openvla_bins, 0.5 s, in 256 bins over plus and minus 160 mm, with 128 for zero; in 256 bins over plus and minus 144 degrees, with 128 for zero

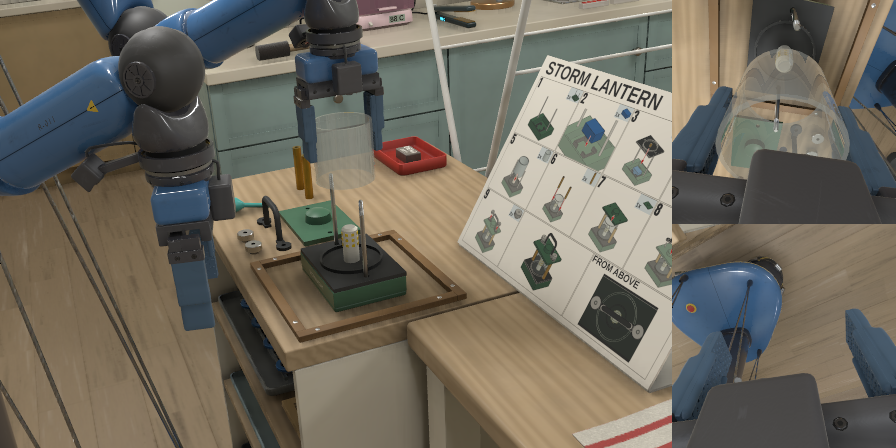R -135 67 817, 9 91 40, 10 39 -92, 94. L 9 -103 1067, 8 91 40, -94 21 -29, 80. Base. Camera 539, -8 -91 -40

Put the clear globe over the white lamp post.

128 128 128 128 128 128 255 130 152 139 128 128 128 187 128 128 128
